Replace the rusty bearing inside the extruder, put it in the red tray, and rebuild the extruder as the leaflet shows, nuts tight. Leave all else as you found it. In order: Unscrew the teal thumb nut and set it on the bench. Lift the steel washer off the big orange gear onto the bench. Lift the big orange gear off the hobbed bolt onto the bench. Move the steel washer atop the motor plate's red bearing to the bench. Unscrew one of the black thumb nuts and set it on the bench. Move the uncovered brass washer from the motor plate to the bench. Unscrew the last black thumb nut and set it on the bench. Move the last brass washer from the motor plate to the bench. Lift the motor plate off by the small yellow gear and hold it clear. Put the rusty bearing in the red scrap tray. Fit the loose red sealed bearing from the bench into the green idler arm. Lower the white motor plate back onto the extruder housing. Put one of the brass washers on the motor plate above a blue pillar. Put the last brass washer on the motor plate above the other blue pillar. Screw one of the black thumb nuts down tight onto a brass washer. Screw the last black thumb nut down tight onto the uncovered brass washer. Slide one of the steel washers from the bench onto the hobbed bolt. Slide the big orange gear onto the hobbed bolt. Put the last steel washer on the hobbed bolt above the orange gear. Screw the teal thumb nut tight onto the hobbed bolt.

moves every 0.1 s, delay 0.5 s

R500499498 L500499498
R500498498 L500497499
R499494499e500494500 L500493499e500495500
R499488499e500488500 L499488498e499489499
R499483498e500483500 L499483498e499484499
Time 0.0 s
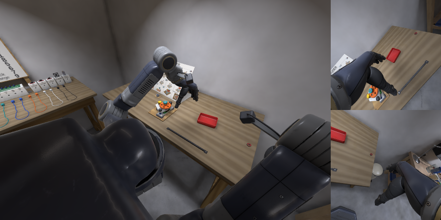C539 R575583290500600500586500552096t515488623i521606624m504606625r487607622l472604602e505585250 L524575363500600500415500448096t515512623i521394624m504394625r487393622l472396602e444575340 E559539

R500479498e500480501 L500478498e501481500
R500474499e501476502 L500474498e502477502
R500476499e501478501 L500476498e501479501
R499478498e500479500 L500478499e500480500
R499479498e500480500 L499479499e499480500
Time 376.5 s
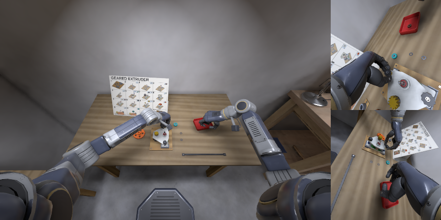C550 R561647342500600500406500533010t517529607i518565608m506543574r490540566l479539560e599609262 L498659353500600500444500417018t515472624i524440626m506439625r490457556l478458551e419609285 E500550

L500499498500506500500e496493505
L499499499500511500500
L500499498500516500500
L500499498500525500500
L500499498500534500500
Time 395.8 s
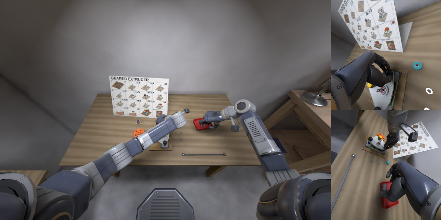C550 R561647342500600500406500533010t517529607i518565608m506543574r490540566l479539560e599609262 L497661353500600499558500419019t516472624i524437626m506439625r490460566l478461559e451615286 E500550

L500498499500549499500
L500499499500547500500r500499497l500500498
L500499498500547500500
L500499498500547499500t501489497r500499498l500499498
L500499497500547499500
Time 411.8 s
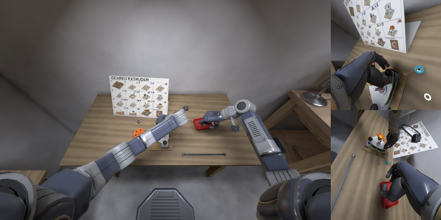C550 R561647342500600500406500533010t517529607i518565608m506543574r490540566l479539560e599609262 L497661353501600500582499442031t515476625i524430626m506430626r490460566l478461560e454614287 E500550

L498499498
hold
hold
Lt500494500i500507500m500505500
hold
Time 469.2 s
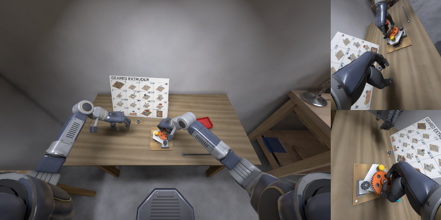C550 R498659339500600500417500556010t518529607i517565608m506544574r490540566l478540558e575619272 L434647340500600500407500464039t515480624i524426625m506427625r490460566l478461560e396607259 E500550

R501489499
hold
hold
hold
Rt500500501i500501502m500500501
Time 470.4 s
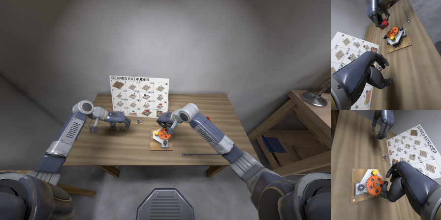C550 R498644339500600500417500556014t518527610i517568613m506543578r490540566l478539560e577616278 L434647340500600500407500464039t515480624i524426625m506427625r490460566l478461560e396607259 E500550

Ri501502500
Rt500504501i500498501m500499500
R504501504501498501500t500515502i500485502m500490500e505496503
R510502511501495501500t500517501i500485501m500488500e507493507
R520504521500489500500t499513500i500489500m500488500
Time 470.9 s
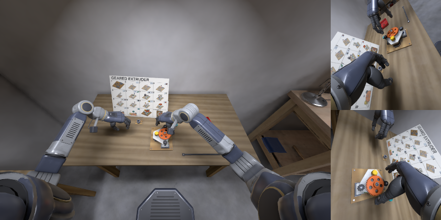C550 R498644339500600500417500556096t516489623i523604625m506602626r490540566l478539560e577616278 L434647340500600500407500464039t515480624i524426625m506427625r490460566l478461560e396607259 E500550

R528507532500484500500t499510500i500491500m500488500
R530513536500483500500t500514500i500489500m500488500
R530520535500483500500t500508500i500489500m500488500
R525528530500485500500t500504500i500491500m500489500
R519536523501488500500t500502500m500495500
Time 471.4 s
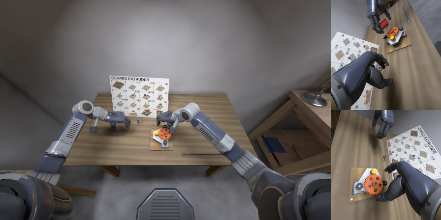C550 R500645341500600500415500553079t516501625i524593626m506597625r490540566l478539560e578614279 L434647340500600500407500464039t515480624i524426625m506427625r490460566l478461560e396607260 E500550

R513534514501492500500t500503500m500497500
R508524507501496500500t500503500
R504513502501498500500t500503499i500497499m500497499r500501499
R502505499t500501500i500500499m501499500
hold
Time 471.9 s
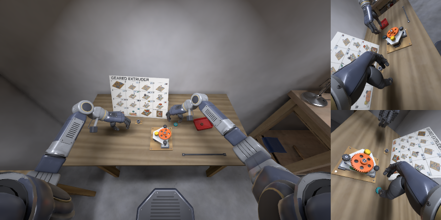C550 R514655360500600499403500525048t515515625i524578626m506578625r490540566l478539560e579606290 L434647340500600500407500464039t515480624i524426625m506427625r490460566l478461560e396607259 E500550

Ri500501500m500501500
Rr500500501
R500504500500495500500
R498511501500488500500
R497514502500489500500
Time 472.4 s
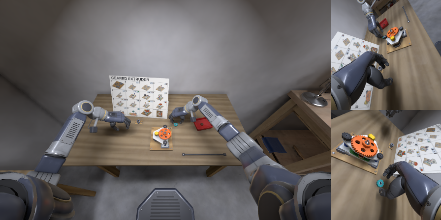C550 R518666364500600500401499517040t515519624i524573625m506574625r490540566l478539560e574605293 L434647340500600500407500464039t515480624i524426626m506427625r490460566l478461560e396607259 E500550

R499515500500494500500
R500513499
R501509499
R501504498
hold
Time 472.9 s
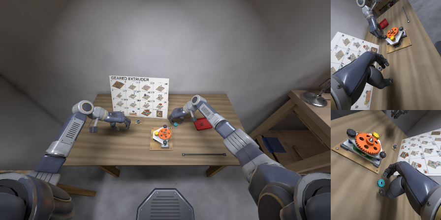C550 R517670365500600500400500506041t515518625i524574625m506575625r490541566l478539560e571603296 L434647340500600500407500464039t515480624i524426625m506427625r490460566l478461560e396607259 E500550

hold
R501499499t500502500m500499500
Rt500505500i500496500m500496500
Rt500505500
Rt500505500i500496500m500496500
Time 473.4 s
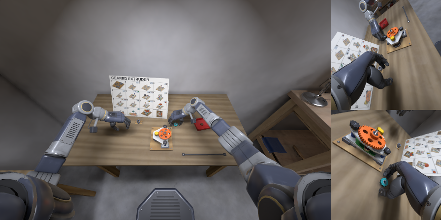C550 R517675365500600500400500503041t515518625i524574625m506575625r490541566l478539560e566602298 L434647340500600500407500464039t515480624i524426625m506427625r490460566l478461560e396607259 E500550

Rt500505500i500496500m500496500
Rt500504500i500496500m500496500
Rt500505500i500496500m500496500
Rt500505500i500496500m500496500
Rt500501499i500501500m501500500
Rt500505498i500499499m500499499r500500499l501501499
Rt501510497i499497499m500496498r500500497l501501498
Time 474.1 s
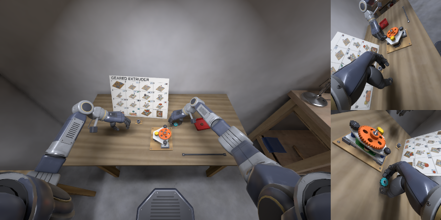C550 R517675365500600500400500503029t515525625i524569625m506569625r490541566l478539560e566602298 L434647340500600500407500464039t515480624i524426625m506427625r490460566l478461560e396607259 E500550

Rt501512497i499495499m499494498l501500497
Ri499495499r500500497l501500497
R501497499t501510498r500500497
R501493499r500500497l500500498
R501488498r500500497l500500498
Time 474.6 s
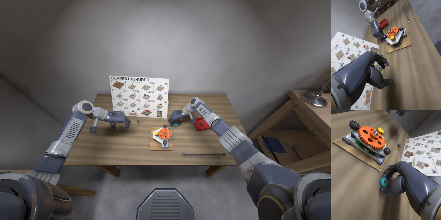C550 R517675365500600500400500503025t515527624i524567625m507567625r490541566l479539559e566602298 L434647340500600500407500464039t515480624i524426625m506427625r490460566l478461560e396607259 E500550

R500484498r500500497l500500498
R498476496500495500500e508492502
R495466491500489500500r500501497l500501498e508488507
R491461485500480500500
R486463480500471500500
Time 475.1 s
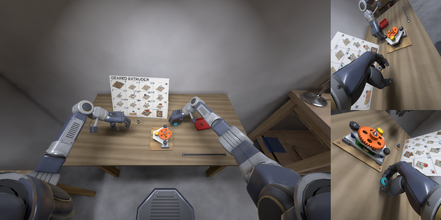C550 R517674365500600500400500503023t515529624i523567625m506567625r490540561l479539555e567602298 L434647340500600500407500464039t515480624i524426625m506427625r490460566l478461560e396607259 E500550

R483470477500466500500t500509498r499501499l500501499
R483477476500465500500
R483486476499466500500
R483492476499466500500r500501499l500501499
R484496476500466500500 L501499499
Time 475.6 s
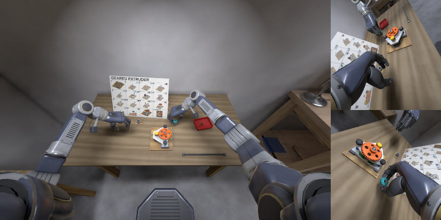C550 R515659362500600500401500486023t515529624i523567625m506567625r491541557l479540552e571599299 L434647340500600500407500464039t515480624i524426625m506427625r490460566l478461560e396607259 E500550

R484498476500466500500e472488509
R486499478500469499500e473488508
R488499481500473500500
R492503486500481500500
R496506492500490500500
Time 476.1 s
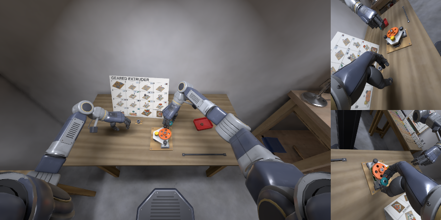C550 R505648349500600500430500429023t515529624i523567625m506566625r490542556l478542551e561591306 L434647340500600500407500464039t515480624i524426625m506427625r490460566l478461560e396607259 E500550

R499505496499496500500
hold
hold
R502499499501500500500
hold
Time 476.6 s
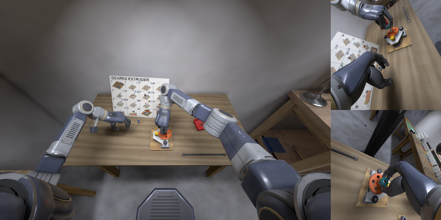C550 R498649339500600501476501403023t515529624i523567625m506566625r490543556l478542551e549588309 L434647340500600500407500464039t515480624i524426626m506427625r490460566l478461560e396607259 E500550

hold
R501502499
R501505499
R501506499
R501505499
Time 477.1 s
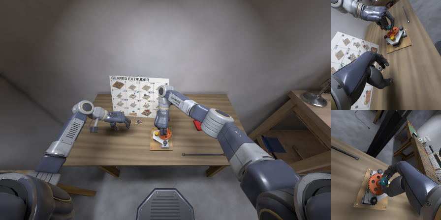C550 R498650339500600500480500402023t515529624i523567625m506566625r490543556l478542551e547588309 L434647340500600500407500464039t515480624i524426625m506427625r490459566l478461560e396607259 E500550

hold
hold
hold
hold
hold
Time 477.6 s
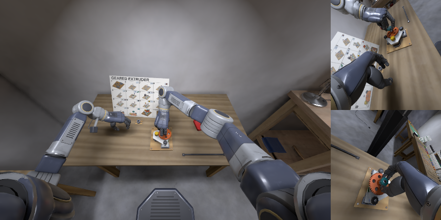C550 R498652339500600500480500402023t515529624i523567625m506566625r490543556l478542551e546588309 L434647340500600500407500464039t515480624i524426625m506427625r490460566l478461560e396607259 E500550

R501500498
hold
R502500498
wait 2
R501499498500503500500
R501499497500507500500
R501500497500511500500
R501499497500516501500
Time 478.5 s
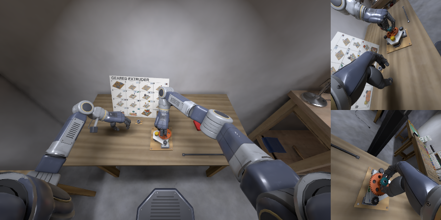C550 R498653339500600500480500402023t515529624i523567625m506566625r490543556l478542551e546588309 L434647340500600500407500464039t515480624i524426625m506427625r490459566l478461560e396607259 E500550

R501499497500531501500
R501500498500545500500e542524482
R501499498500550500500
R500499498500551500500
R500499499500552501500t503510497m501495498
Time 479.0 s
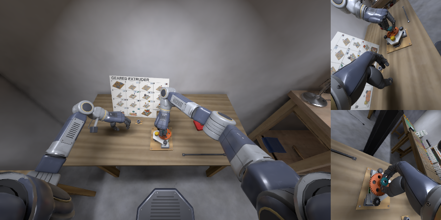C550 R498653338500600500468500405022t514529624i523566625m506566625r490543556l478542551e550590308 L434647340500600500407500464039t515480624i524426625m506427625r490459566l478461560e396607259 E500550

R500499499500552501500e522528461
R500499499500552500500
R500499500500552500500
R500499500500552501500
R500499500500551500500
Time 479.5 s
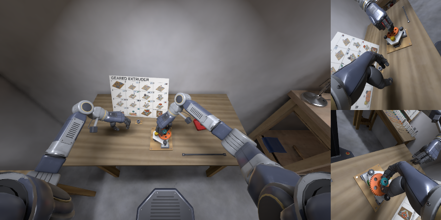C550 R497653338501600501407501463022t514529624i523566625m506566625r490543556l478542551e569603296 L434647340500600500407500464039t515480624i524426625m506427625r490460566l478461560e396607259 E500550

R501500500500551500500
R501500499500552500500
R501500498500552499500
R501501498500552499500e478499514
R501501498500552499500
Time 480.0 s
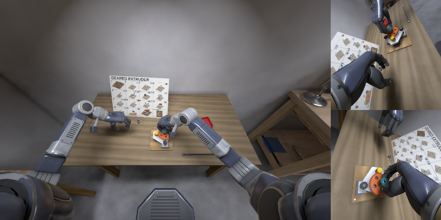C550 R497653338500600500418500558023t515529624i524566625m507566625r490543556l478542551e574619274 L434647340500600500407500464039t515480624i524426625m506427625r490460566l478461560e396607259 E500550

R502501498499552499500
R501501498499553499500
R500501499500549499500
R500501499500530499500
hold
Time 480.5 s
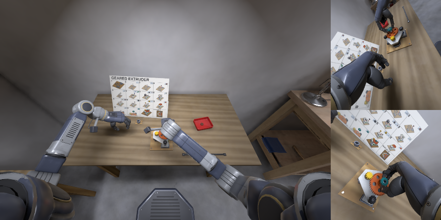C550 R498653339499600500502500600022t515529624i524566625m507566625r490543556l478542551e562625268 L434647341500600500407500464039t515480624i524426625m506427625r490460566l478461560e396607260 E500550

hold
Rt503510498i499495499
hold
hold
Rt501506498i500497499m500497499
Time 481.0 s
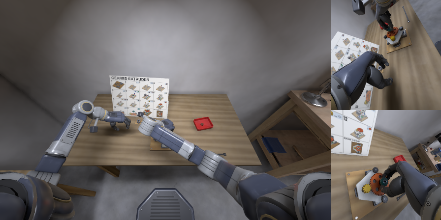C550 R498653338500600501571499570022t515529624i524566625m507566625r490543556l478542551e546619281 L434647340500600500407500464039t515480624i524426625m506427625r490460566l478461560e396607259 E500550

R501501499500498501500t500501500i500499500m500499500
R501501499500495501500t500499500i500501500m500501500
R501500498500490500500t500498500i500503500m500503500e509501499
R501499498499474500500t500497500i500504500m500504500
R501498499499458500500t500497500i500504500m500504500
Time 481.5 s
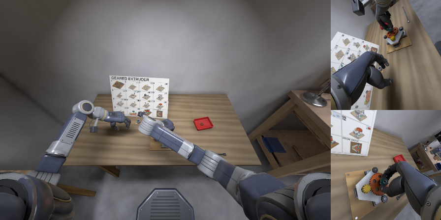C550 R498653338500600500571499570023t516529624i524566625m507566625r490543556l478542551e545619281 L434647340500600500407500464039t515480624i524426625m506427625r490460566l478461560e396607260 E500550

R501498499500451500500t500496500i500502500m500502500r500499502l500499501
R501498499501450501500m500501500r500498506l501497503e530510473
R501498500501450501500i500501500r500499505l500499504
R501499500500450500500m500501500r500499503l500499503
R500499500500450500500r500500502l501499505e523495500
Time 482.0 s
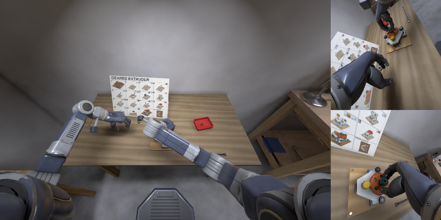C550 R498653338500600499548501588030t515525624i524570625m507570625r490543556l478542551e550620279 L434647340500600500407500464039t515480624i524426625m506427625r490460566l478461560e396607259 E500550

R500499500500450501500r500500502
R501499499500450501500r500500502l501500504
R501499499500450501500r500500502l500500502
R501500499500450500500r500500502
R501500498500450500500r500500502
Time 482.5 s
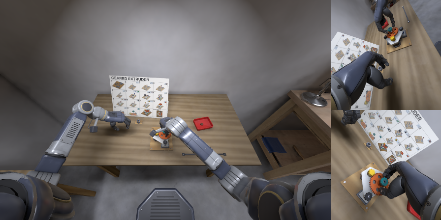C550 R498652339501600499456501590035t515522624i524572625m507572625r490541561l478540555e565624267 L434647341500600500407500464039t515480624i524426625m506427625r490460566l478461560e396607260 E500550

R500499498500450500500
R500498499499449500500
R500498499499449501500
R500499499500450501500
R501501499501450500500e461468532
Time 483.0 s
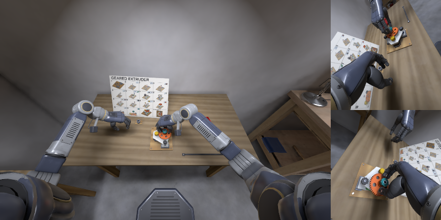C550 R497653338501600500401501517035t515522624i524572625m507572625r490541565l479539559e576615280 L434647340500600500407500464039t515480624i524426625m506427625r490460566l478461560e396607259 E500550

R502502499500454500500
R502501500500472501500
R501500499500490500500
hold
hold
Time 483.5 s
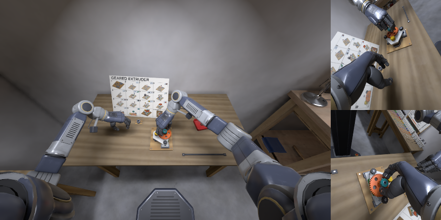C550 R497653338500600500430500429035t515522624i524572625m507572625r490541566l479539560e565599300 L434647340500600500407500464039t515480624i524426626m506427625r490460566l478461560e396607259 E500550

hold
hold
Rt500504500i500496500m500496500
R501500499500501500500
R501499499500502501500t500504500i500496500
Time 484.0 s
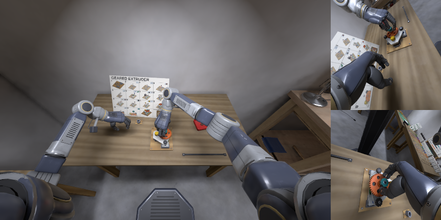C550 R498653338500600500459500409035t515522624i524572625m507572625r490541566l479539560e553591307 L434647340500600500407500464039t515480624i524426625m506427625r490460566l478461560e396607259 E500550

R502499499500503501500t500504500i500496500m500496500
R501499499500504500500i500496500
R500499498501508500500t500499500i500496500m500496500
R500499498501524500500t500503499i499500500m499500500
R501499498500541500500t500508498i499499499m499499499r500500499l500500499e537522480
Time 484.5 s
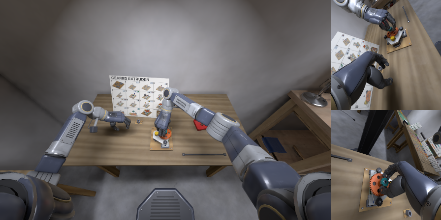C550 R498653338500600500458500409029t515525624i524569625m507569625r490541566l479539560e553591307 L434647340500600500407500464039t515480624i524426625m506427625r490460566l478461560e396607259 E500550

R502499498500549500500t501513497i499498499m500497499r500500497l501500497
R501499498500550500500i500496499m500496498
R500498499500550501500m500495498r500500497l501501497
R500498499500550501500t503509498i499495499m500494498r500500497l501500497e519525463
R500499499500550500500l500500498
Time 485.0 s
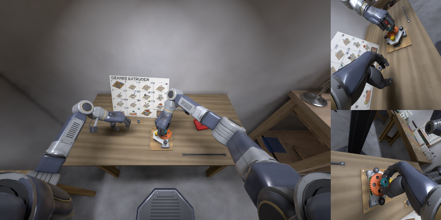C550 R498653338500600501434501425025t515526624i524566625m506566625r490541566l479539560e560595304 L434647340500600500407500464039t515480624i524426625m506427625r490459566l478461560e396607259 E500550

R500499500500550500500t503510498i499495499r500500497l500500498
R500499500500550500500
R501499500500550500500r500501497l500501498
R501499499500550500500
R501499499500550500500
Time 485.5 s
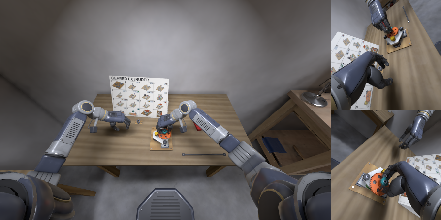C550 R498653338500600500401500510023t515528624i524566625m506566625r490540561l479539555e576611286 L434647340500600500407500464039t515480624i524426625m506427625r490460566l478461560e396607259 E500550

R501500498500550499500r499501499l500501499
R501500498500550499500e477499515
R501500498500550499500
R501500498500551499500r500501499l500501499
R501501499500551499500
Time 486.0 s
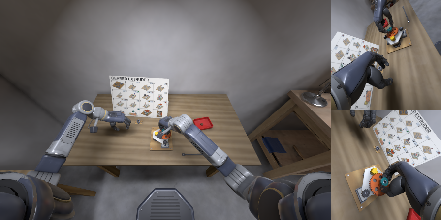C550 R497653339499600500451500587022t515528624i524566625m506566625r490541557l479540552e570623268 L434647340500600500407500464039t515480624i524426625m506427625r490460566l478461560e396607260 E500550

R501500499500547500500
R500500499500529500500e478489518
hold
hold
R502500498
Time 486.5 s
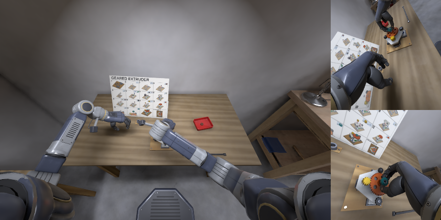C550 R498653338499600500543500591022t515528624i524566625m506566625r490542556l478542551e555622275 L434647340500600500407500464039t515480624i524426625m506427625r490459566l478461560e396607260 E500550

hold
hold
Rt500506498i499497499m500497499
R501500499500498500500t500501500i500499500m500499500
R501500499500496500500t500499500i500501500m500501500
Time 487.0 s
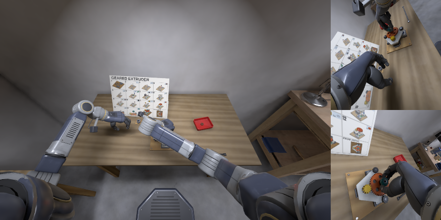C550 R498653339500600501571500570022t515528624i524566625m506566625r490543556l478542551e546618282 L434647340500600500407500464039t515480624i524426625m506427625r490460566l478461560e396607260 E500550

R501499499500491500500t500498500i500503500m500503500
R501498499500475500500t500497500i500504500m500504500
R501497499500459500500t500495500i500505500m500505500r500499502l500499501
R501498499500453500500m500503500r500497503
R501499499500452500500r500498506l501498505e531508475
